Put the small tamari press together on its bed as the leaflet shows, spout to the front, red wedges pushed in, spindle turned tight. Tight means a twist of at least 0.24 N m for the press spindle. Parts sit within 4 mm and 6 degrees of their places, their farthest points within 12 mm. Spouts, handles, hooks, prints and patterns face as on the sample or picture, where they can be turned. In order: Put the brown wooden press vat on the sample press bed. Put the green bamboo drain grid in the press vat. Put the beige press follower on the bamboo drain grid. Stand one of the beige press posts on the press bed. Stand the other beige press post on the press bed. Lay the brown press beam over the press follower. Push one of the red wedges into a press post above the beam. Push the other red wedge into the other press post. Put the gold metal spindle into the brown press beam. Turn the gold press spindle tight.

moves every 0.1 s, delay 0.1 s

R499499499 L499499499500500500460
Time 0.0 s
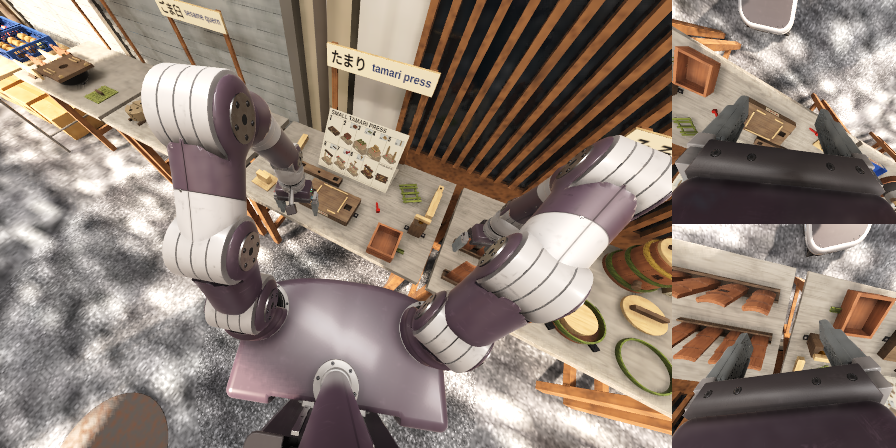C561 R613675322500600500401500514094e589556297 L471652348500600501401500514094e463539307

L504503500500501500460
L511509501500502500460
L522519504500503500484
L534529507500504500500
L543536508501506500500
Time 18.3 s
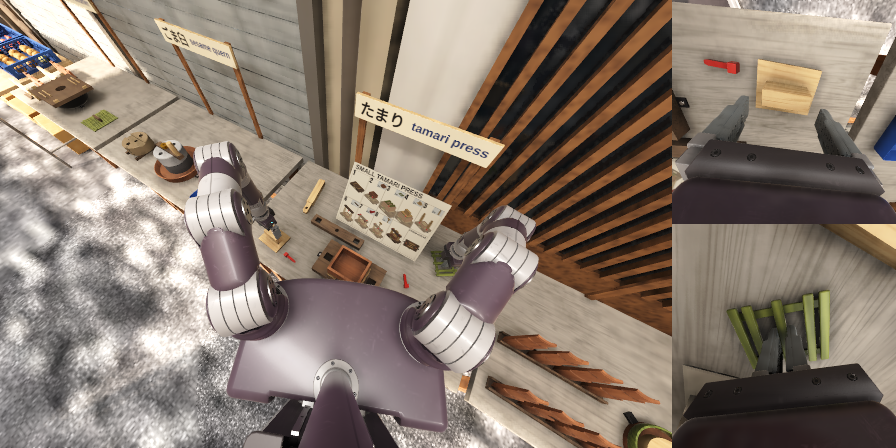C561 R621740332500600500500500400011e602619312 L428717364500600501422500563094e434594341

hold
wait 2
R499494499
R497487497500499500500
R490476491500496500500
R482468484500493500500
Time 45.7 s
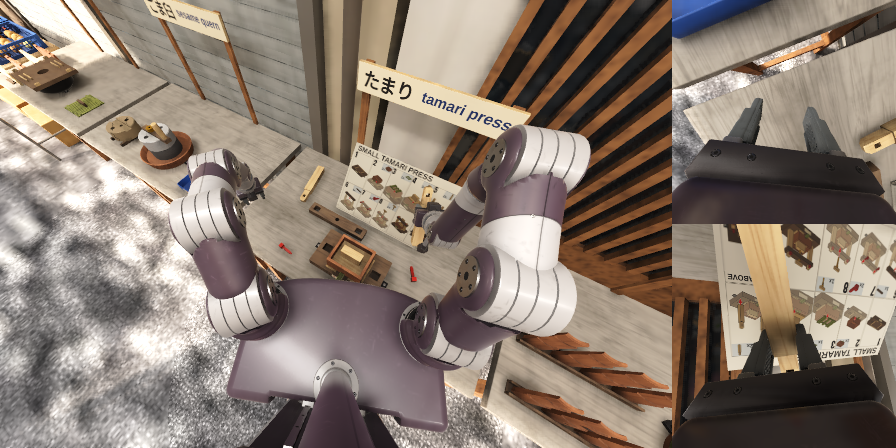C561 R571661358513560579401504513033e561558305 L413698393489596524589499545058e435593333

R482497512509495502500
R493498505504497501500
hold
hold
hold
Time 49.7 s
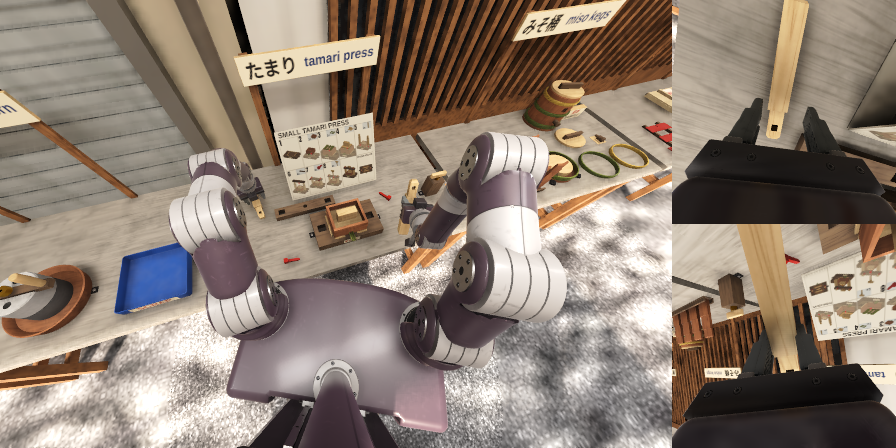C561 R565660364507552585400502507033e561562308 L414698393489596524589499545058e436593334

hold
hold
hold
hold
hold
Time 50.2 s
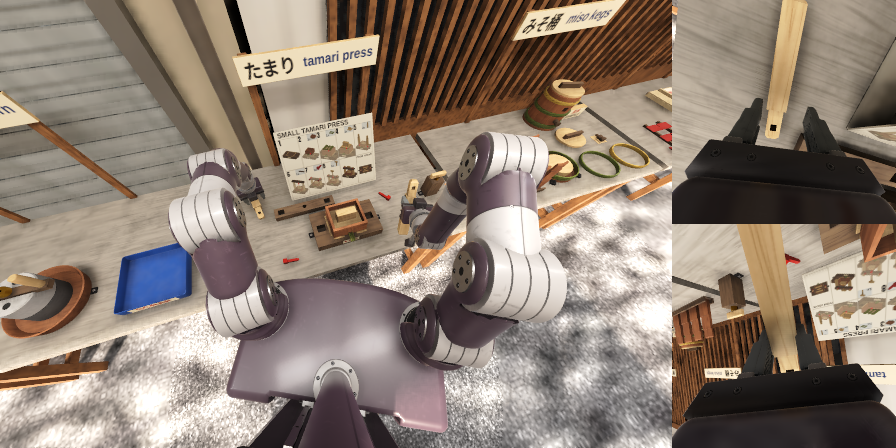C561 R565660363507552585400502507033e560562308 L413698393489596524589499545058e435592333

hold
R493500502503497501500
R482500507507494502500
R468501514513490503500
R456502519518485504500
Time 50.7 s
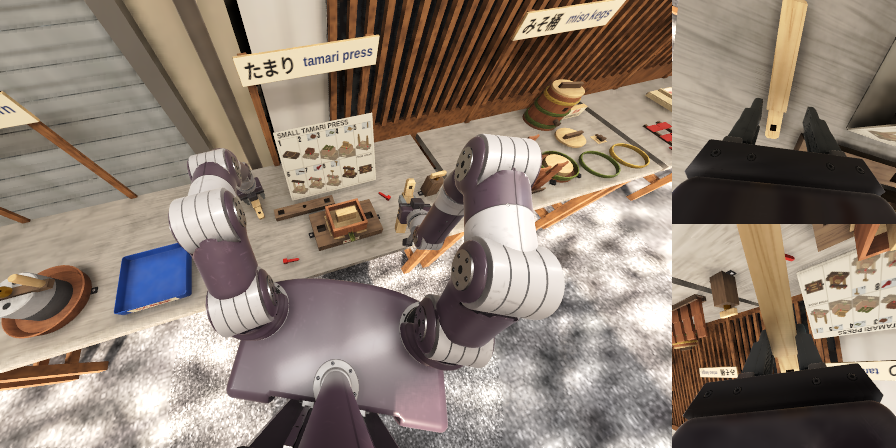C561 R560660366501545589400500501033e558567312 L413698393489596524589499545058e435592334

R451504520522482504500
R453506518523482504500
R464509512518487503500
R477510506512491502500
R489508501507495500500
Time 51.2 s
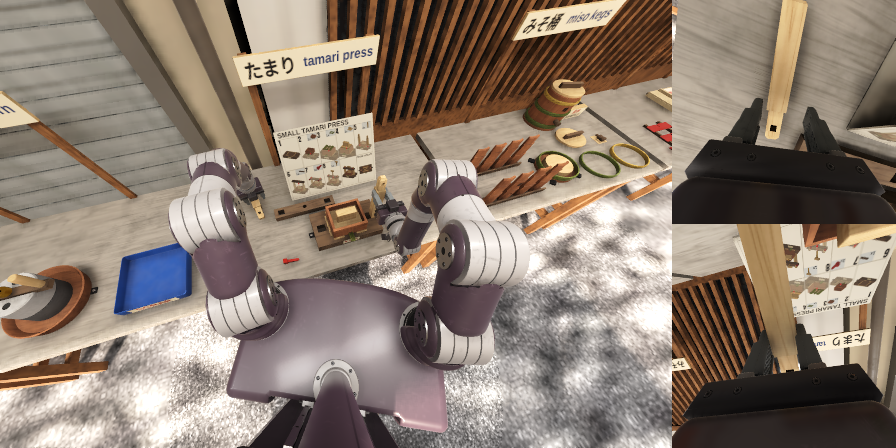C561 R537664376474512596404499474033e552591320 L413698392489596524589499545058e435592333

R498506499
hold
hold
hold
R501501499 L497504500
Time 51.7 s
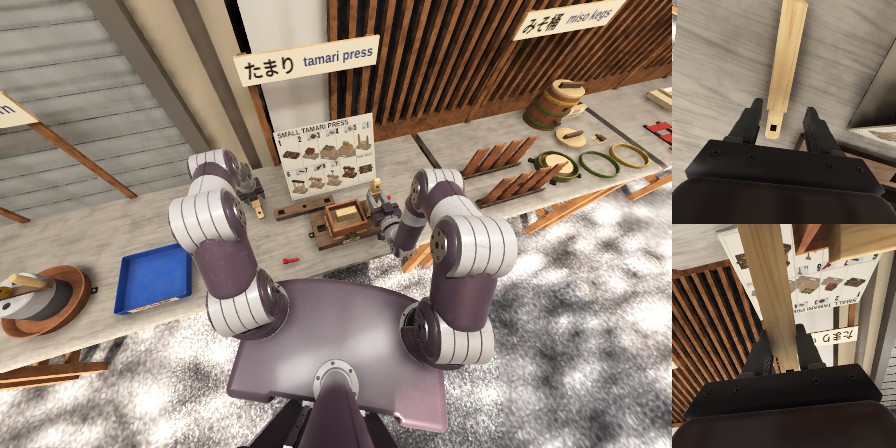C561 R535667377471508595404501471033e552594321 L413698392489596524589499545058e435592333

R501503499 L495511500
R501506499 L494517501
R501508499 L494519502501500501500
R501508498 L497519501
R501507498 L499517500
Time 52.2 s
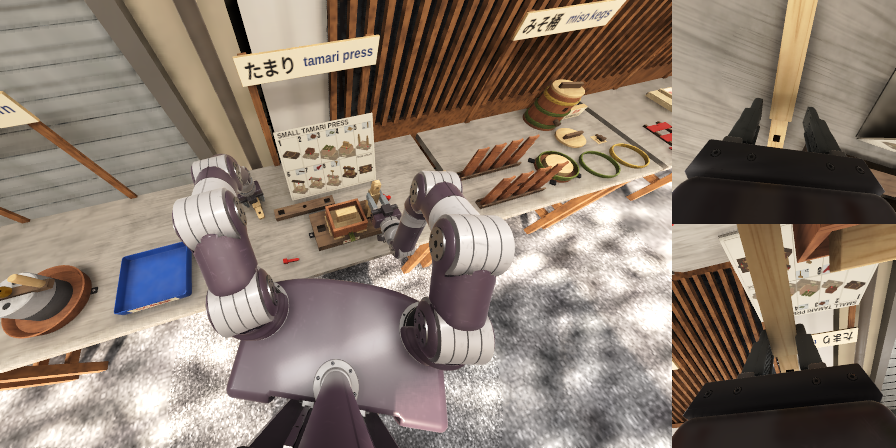C561 R536670377471508595404501471033e553597322 L411706393489596524589499545058e433601335

R501507498 L500511500
R501508499 L500506500
R501510499 L501502499
R500513499 L501501500
R500515500
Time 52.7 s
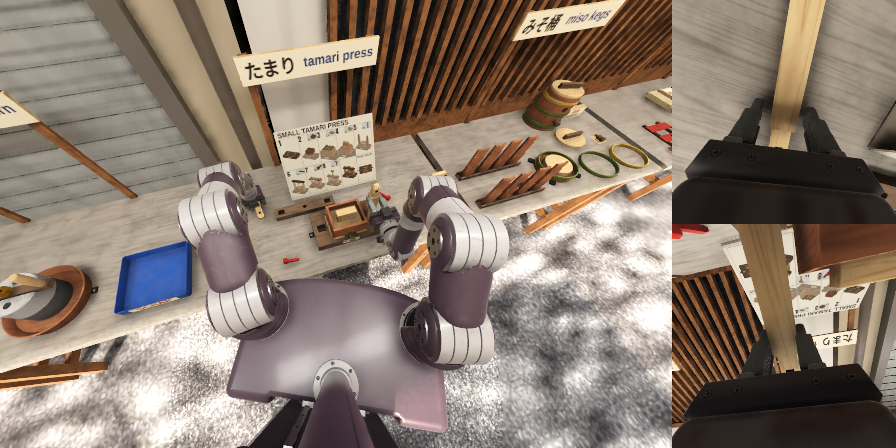C561 R536674377471507595404501471033e553602323 L410711394488596524589499545058e433605337

R500514500
R501511500
R501508499
R500504499
R500501499
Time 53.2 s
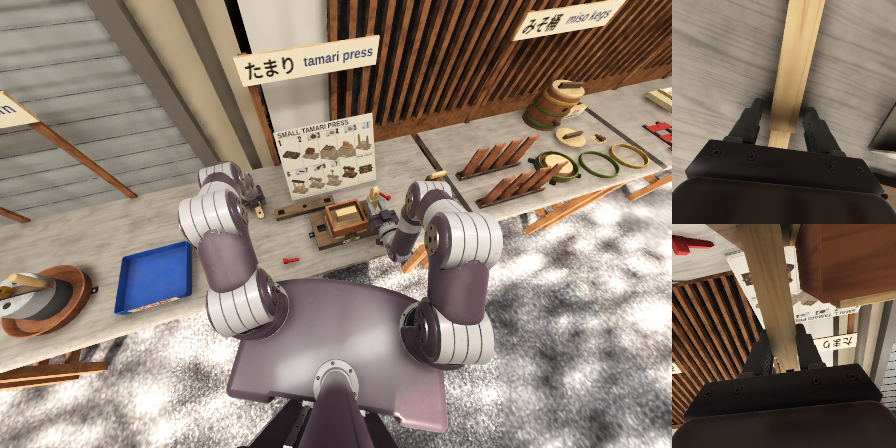C561 R536678377471507595404501471034e553606323 L410711394488596524589499545058e433605336

R501500499
hold
hold
R501499498500500500500
hold
hold
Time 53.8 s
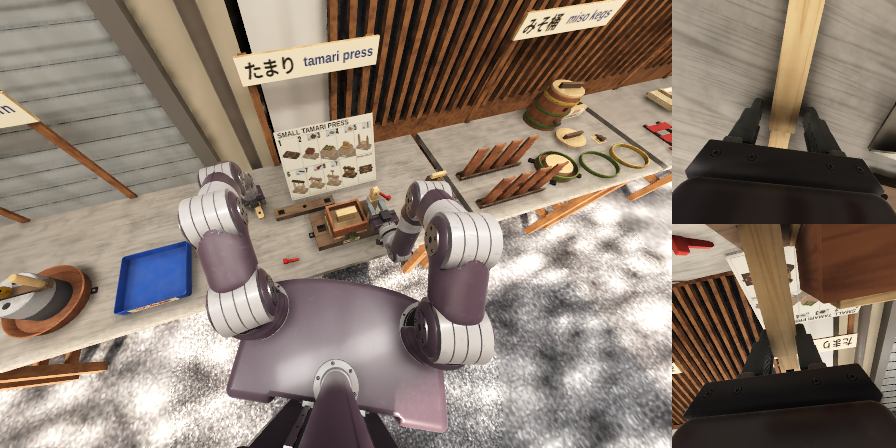C561 R536678376471507595404501471033e553605323 L410711394488596524589499545058e433605336

hold
R501499499500500500523 L501498498500501500460
L501498498500501500460
L500499499500500500460
L500499499500499500490
L500499499500500500490
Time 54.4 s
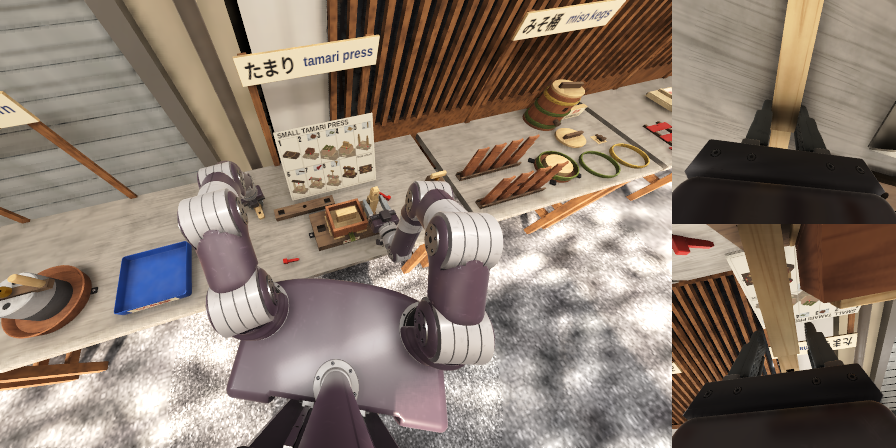C561 R536678377471507595404501471056e553605323 L410711394489596524589499545033e433605336

R500499499 L501499499500500500490
hold
hold
hold
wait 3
Re501499496
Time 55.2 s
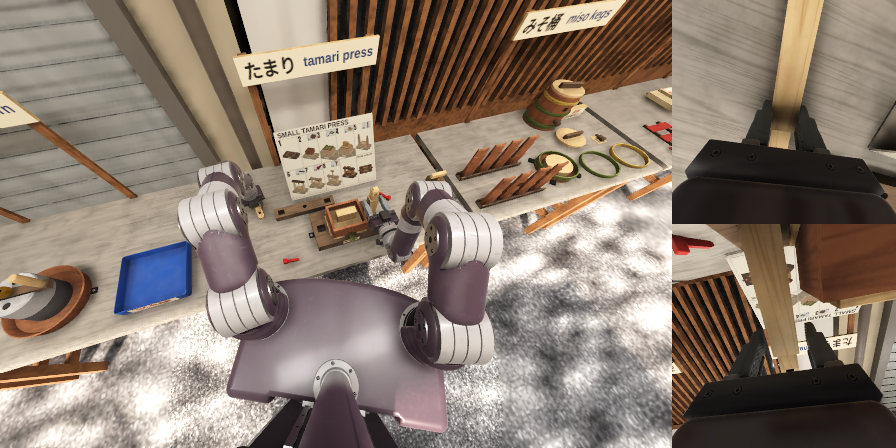C561 R536678377471508595404501471056e553605323 L410711394488596524589499545033e433605336

Re501499492
R501499498498500500500 L500497499
R502499496493500498500 L500492499
R503499493485501496500 L502485499501500499500
R504498488476502494500 L507476497502498498500
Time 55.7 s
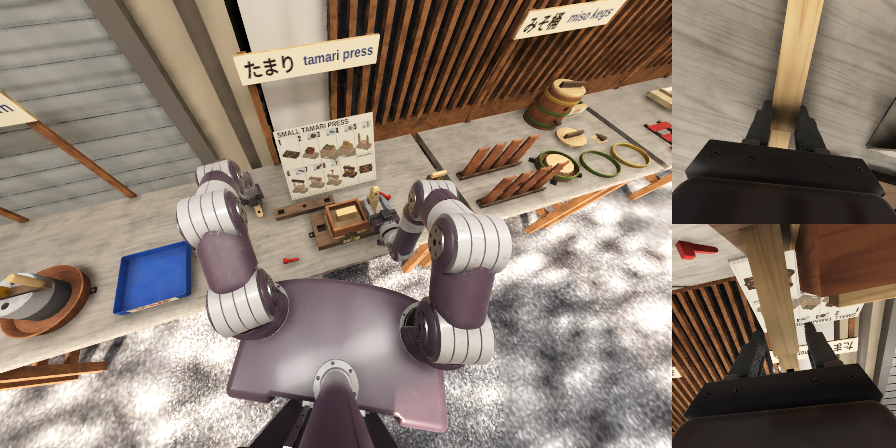C561 R536677375472519594404500471056e553598320 L410708393489596525589499545033e433601335

R506496483469501491500 L516471494504493497500
R508494479465500488500 L531471490508486494500
R513490477465499485500 L544473487512481492500
R524483477469498480500 L553475485514477490500e530474474
R531477478474496478500 L553478485514477489500e532486464
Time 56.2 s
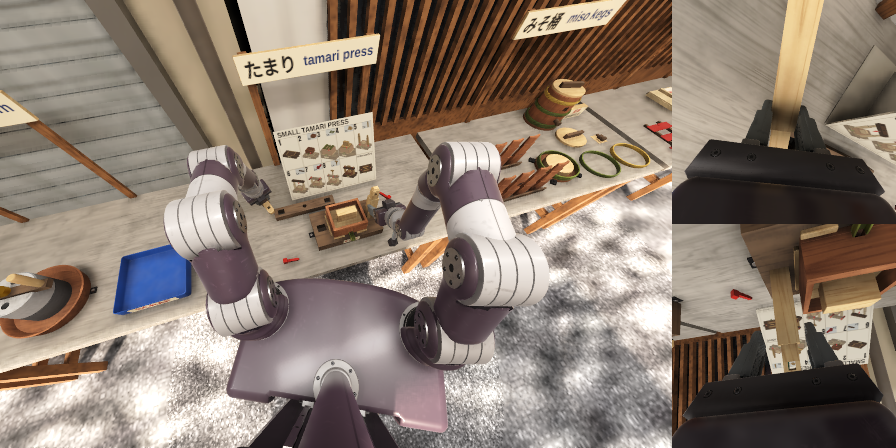C561 R543673365485573566405507470056e551564310 L428694388492592538572479566033e443585327

R531476482481494480500e503462473 L544483487513481489500
R530477486486493482500 L536487489511485490500
R527478487487492484500 L533487491510486491500
R527477488487491486500e501490489 L531486492509487490500e515491484
R527479489487490489500e507486485 L530488492509488489500e512491489
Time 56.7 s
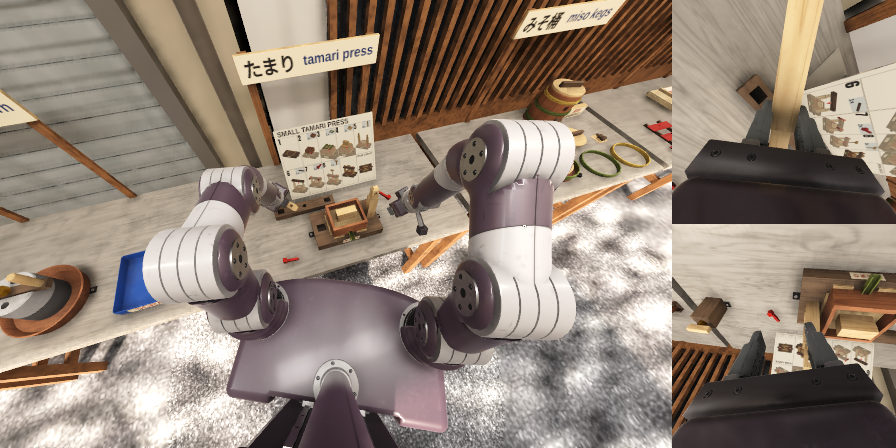C561 R557661357503591541415524453056e553548298 L448686383494584554544454577033e454582311

R527479489487490491500e508488488 L530488493509489488500e511491490
R526479488487489493500e504494493 L529488492509490488500e511491492
R529475487485486495500 L534486490510489485500
R536468483480481498500 L547481486514485477500
R536467481479480501500 L556477484515483470500
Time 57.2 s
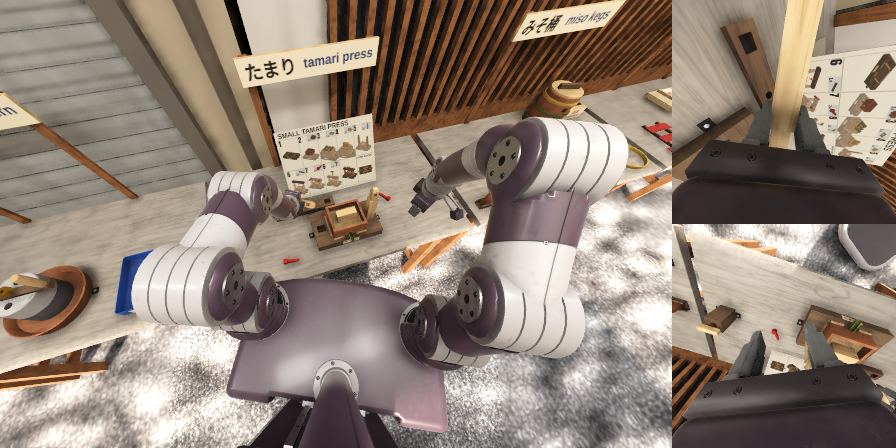C561 R573649349505599515433515427056e559544292 L467681377502572569509431572033e461578305

R528474485484484503500 L558477483514485466500
R517484491490490503500 L550480486511490468500
L535485490508494475500
L520491494504497484500
L508496496502499493500
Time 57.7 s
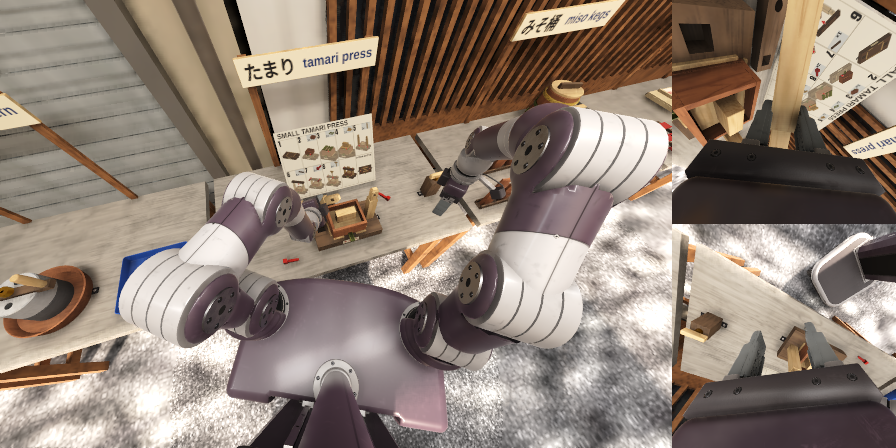C561 R580642345499600500445499416056e562543293 L489672371520554582460428557033e469576302

hold
R500499499
hold
hold
hold
R499499499 L498499500
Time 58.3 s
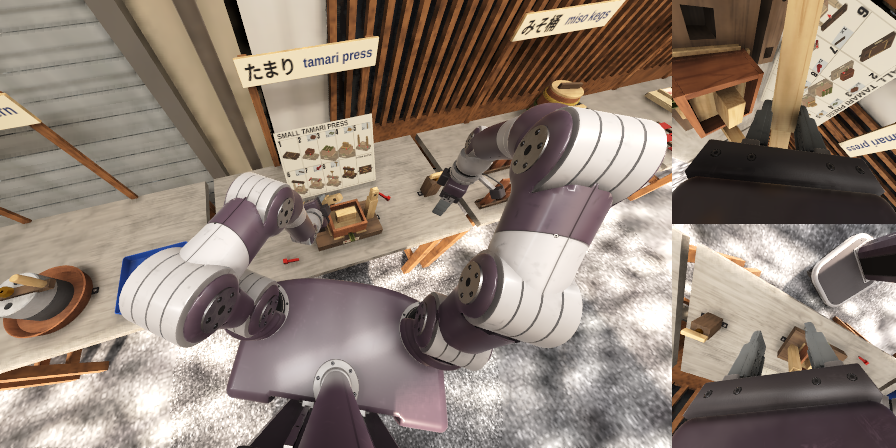C561 R580642345500600500445500416056e562543293 L489672371521553582459428556033e469576302

R499500499
hold
R499499499
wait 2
B500498505
B500495514
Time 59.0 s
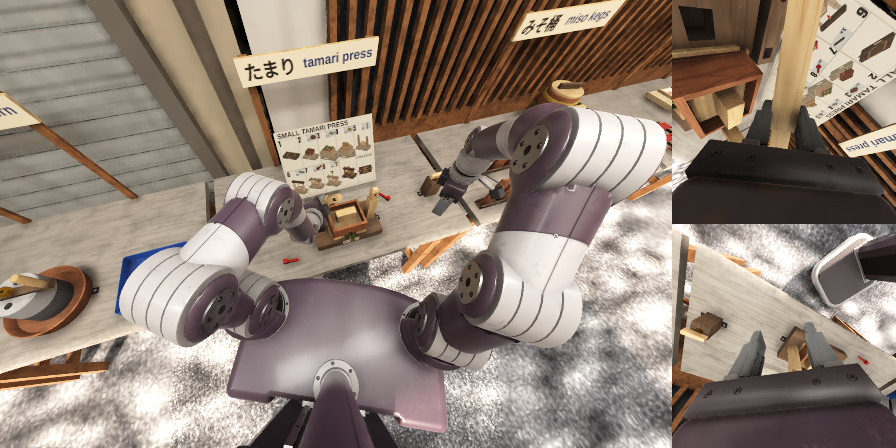C561 R580642345500600500445500416056e562543293 L489672371520553582459428556033e469576302

B500491525
B500488535
B501484544
B501481553
B501479561
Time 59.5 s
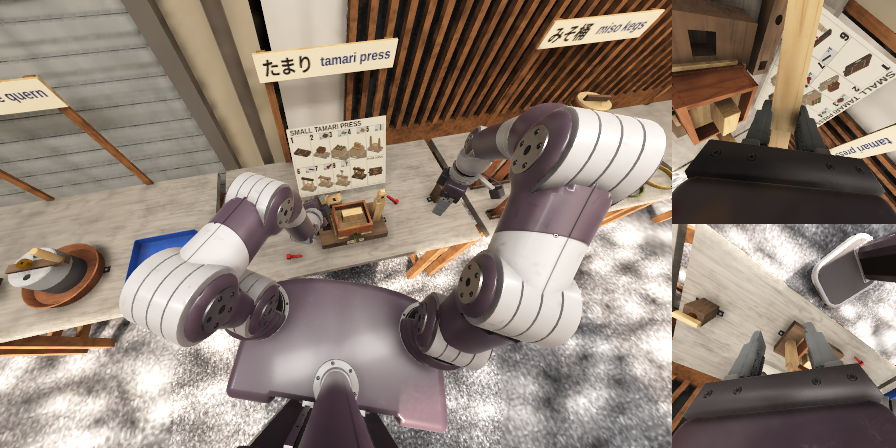C561 R580642345500600500445500416056e563543294 L489672371521553582459428556033e469576301

B502477568
B502474573
B502473577
B502472579
B502472580
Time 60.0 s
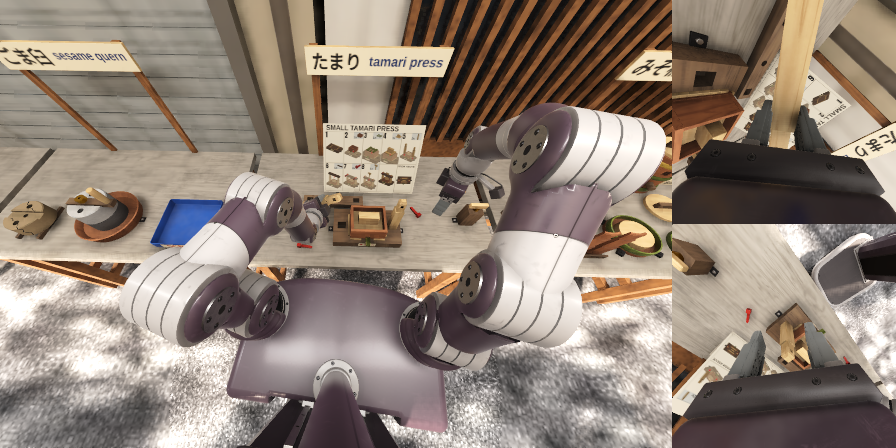C561 R580642345500600500445500416056e562543295 L489671371521553582460428556033e469576301

B502472579
B502473577
B502475574
B502476569
B501478562
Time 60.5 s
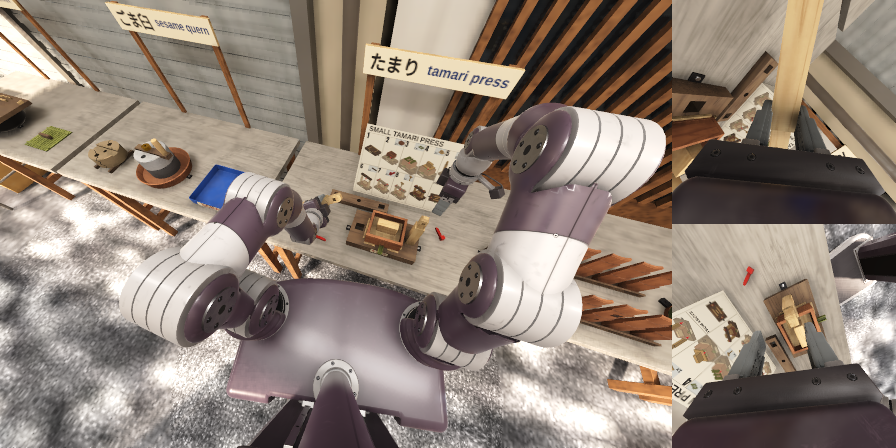C561 R580642345500600500445500416056e562543295 L489671371520553582460428556033e468576301

B501481554
B501484545
B501487536
B500491526
B500495516
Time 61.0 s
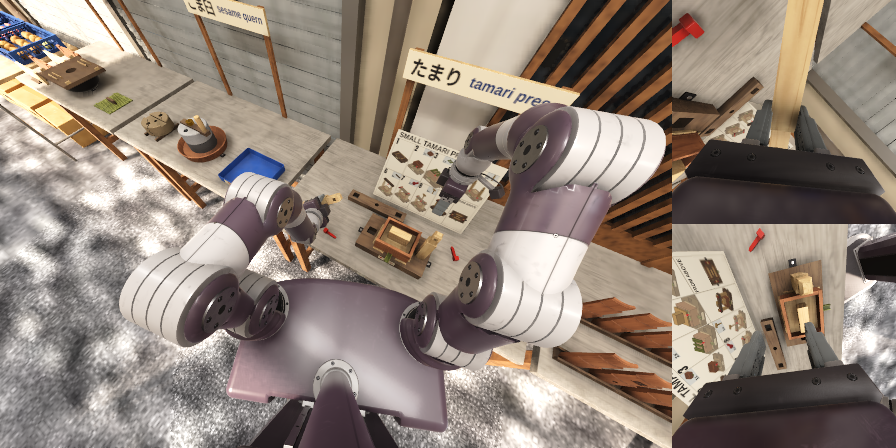C561 R580642345500600500445500416056e562543294 L489672371520553582460428556033e468576302

hold
hold
hold
hold
hold
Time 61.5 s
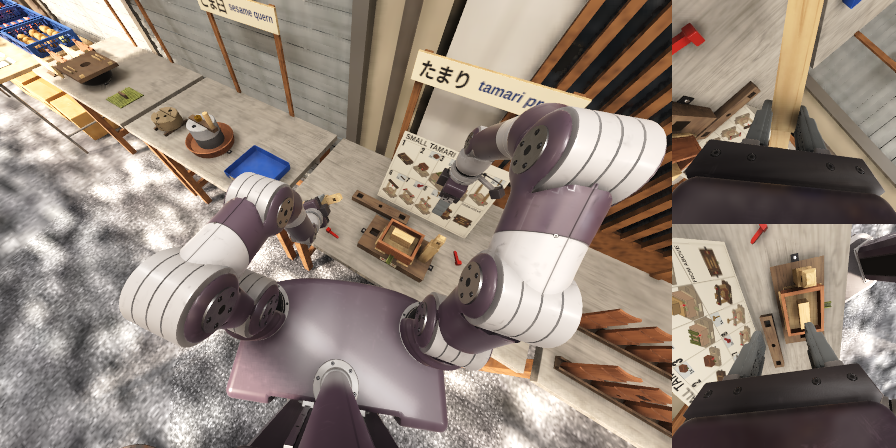C561 R580642345500600500445500416056e562543293 L489672371521553582459428556033e469576302

L510497496500499495500
Re500501500 L522495493500498489500e512498504
Re500502500 L538493488499497481500e523497509
Re500502500 L553490485499497474500e532498508
L562488483498497469500e533503499
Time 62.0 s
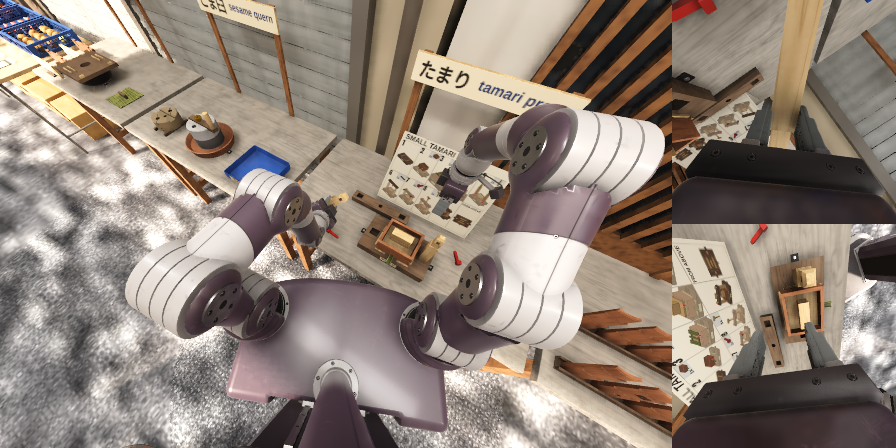C561 R580642345500600500445500416056e562544293 L501670367528549583443439555033e478575304

L565487481497497466500e531508492
Re501499500 L564488480497498464500e531512491
L560490482497499465500e530516492
Re501498502 L547497486496500472500e523519493
L532504490497501481500
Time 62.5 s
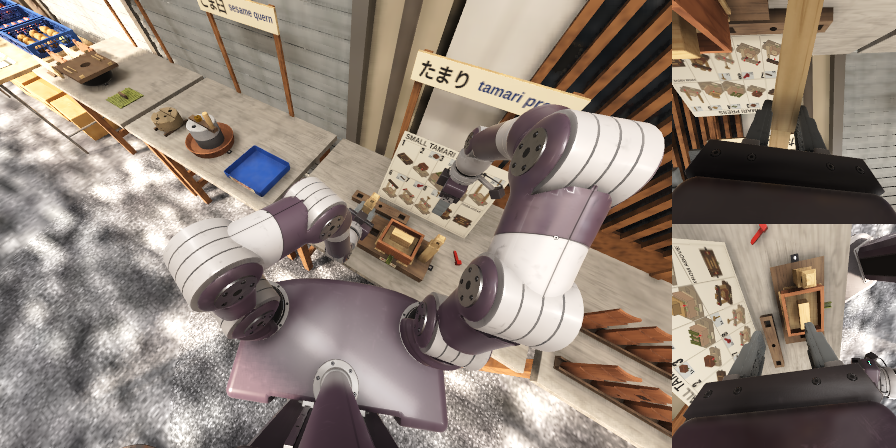C561 R580641345500600500445500416056e562543293 L534664358549530582417488554033e494581299

L515506494499501490500
L504506497
hold
hold
hold
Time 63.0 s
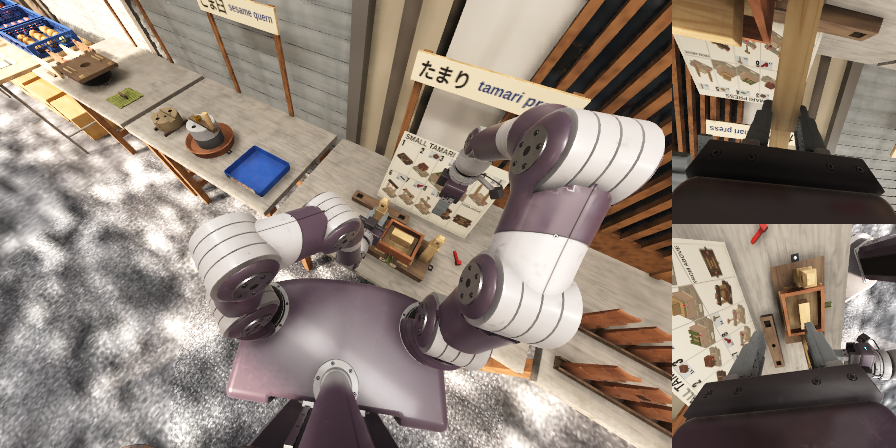C561 R580642345500600500445500416056e562543293 L540667356553525581416499555033e496586299

hold
L499501500500500499500
L499504499
L499506498
L499508498
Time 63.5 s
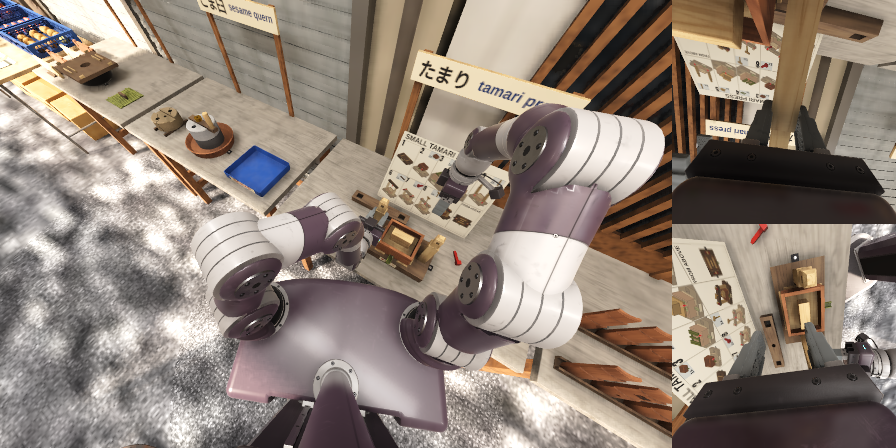C561 R580642345500600500445500416056e562543293 L540669356553525581416500555033e497588299

L499508499500501499500
L499507499
L499507499
L499509499
L499510499500500500500
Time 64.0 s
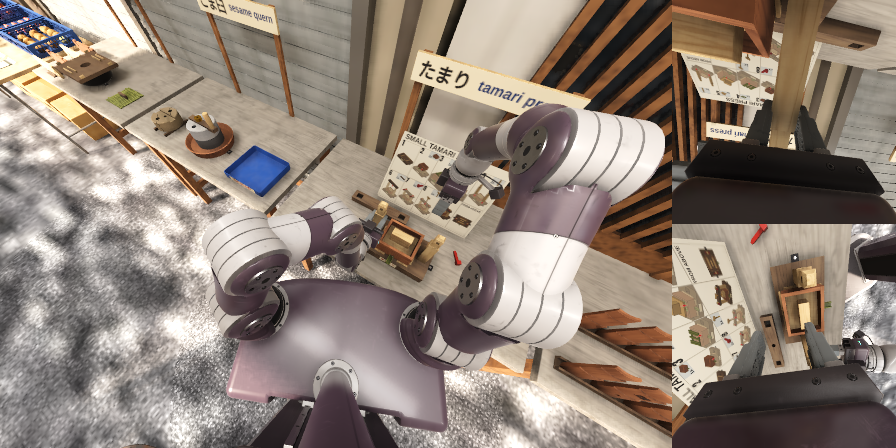C561 R580642345500600500445500416056e562543293 L541673356554524581417500555033e498593301

L499513499
L499515500
L500515500
L500512500
L499508499
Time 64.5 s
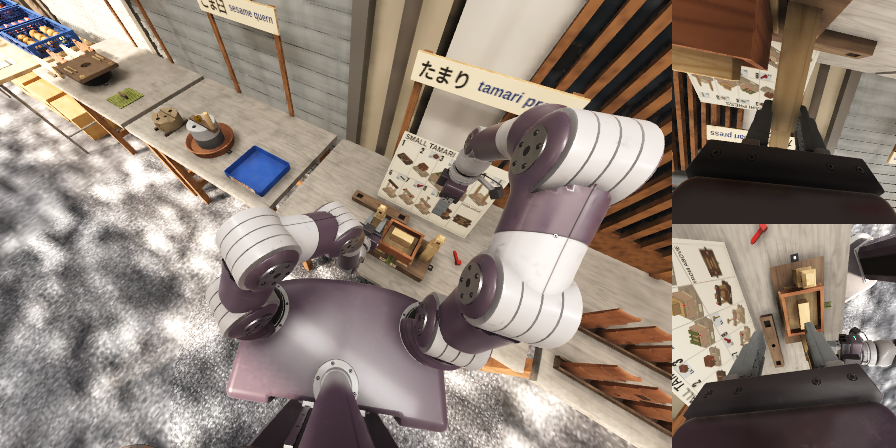C561 R580642345500600500445500416056e562543293 L541679356554524581417500555033e499598301

L499503499
L499501499
L499500499
hold
L499500499
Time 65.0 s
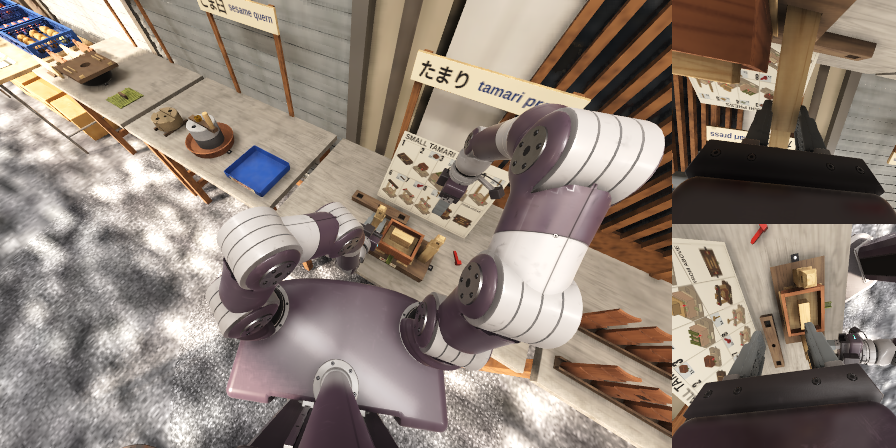C561 R580642345500600500445500416056e562543293 L541679356554524581417500555033e499598301

hold
L499500499499500500523
hold
hold
hold
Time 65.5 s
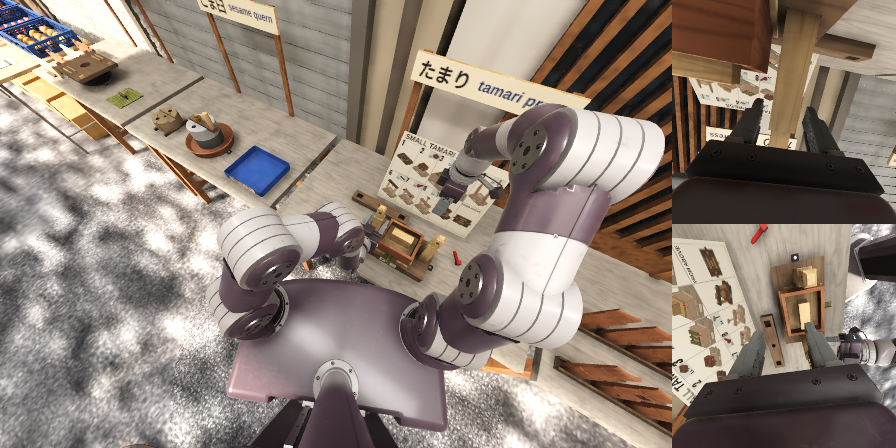C561 R580642345500600500445500416056e562543293 L541679356554525580417501555056e499598301

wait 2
R495505504500500500503 L497498497496501503500
R491513510 L495497493490501507500
R485524519 L492496489482500512500
R480534527 L488495485476501517500
R476540531 L482497485476503523500
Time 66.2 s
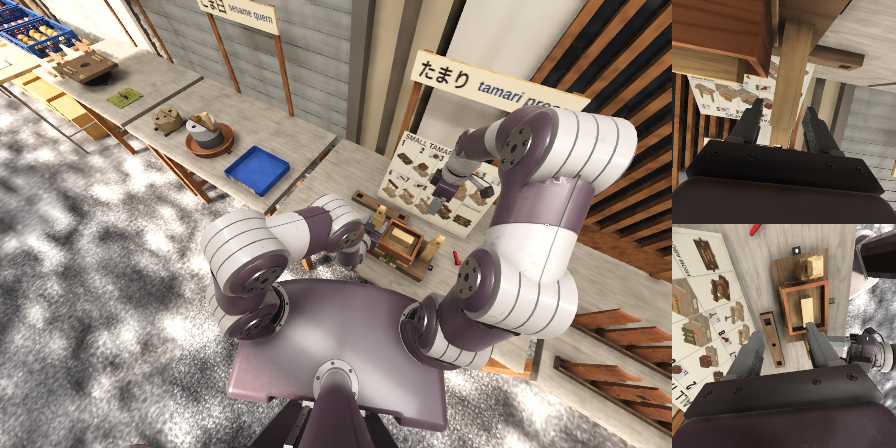C561 R576650352500600499445499416059e561550303 L538678352550547573417500556056e495581300

R475543533 L476501489479507528500
R475543535 L470509497486517533500
R475544535 L464516505492528535500
R474544535 L460521510494536533500
R474544535 L458523513493541531500
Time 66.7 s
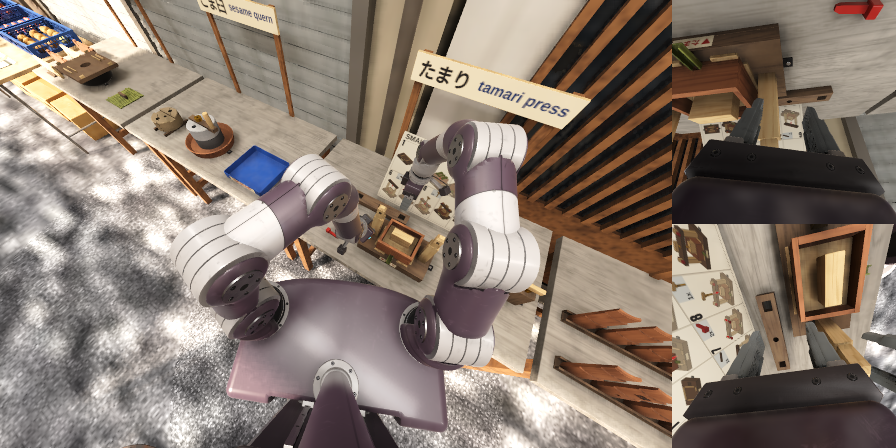C561 R563674370500600498445498416059e556571323 L523683351527585545446475580056e490569309

R475543534502500500500 L457524513492543527500
R476543532 L457524513490543523500
R480538526e493530511 L457523513489543520500e479524523
R486532518 L457523513488542516500
R492521510 L464522510488535511500
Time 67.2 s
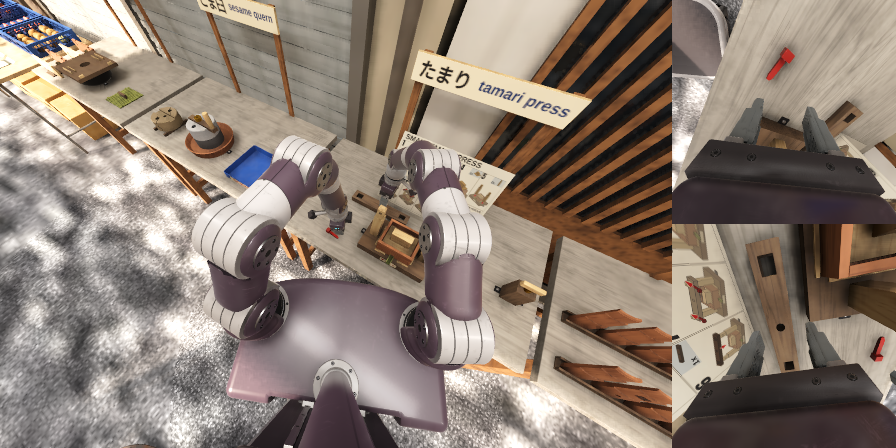C561 R552696386500600499445499416059e550595334 L501696358509599514531484594056e481579323

R497511504 L475520507490526507500
L486515504495515504500
L494509501499506502500
hold
R500499499 L500500499
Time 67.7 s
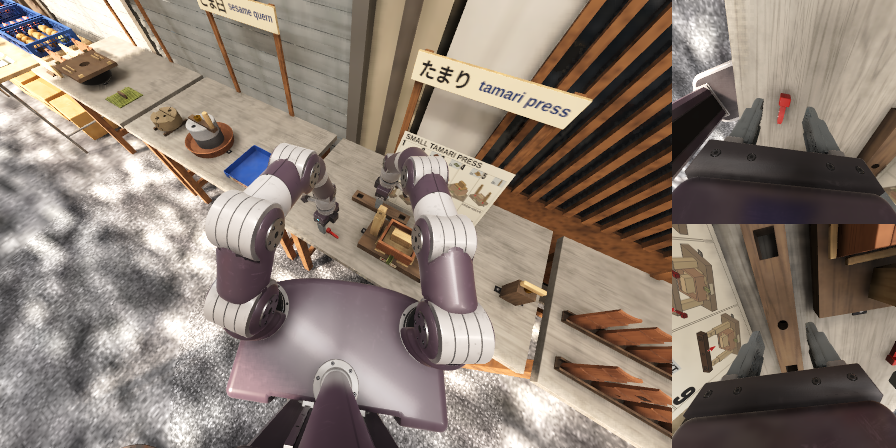C561 R550700388500600500445500416059e550598335 L492704361501600500562499579056e479586329

hold
hold
R500505500
R500512500
R501518499500501500500
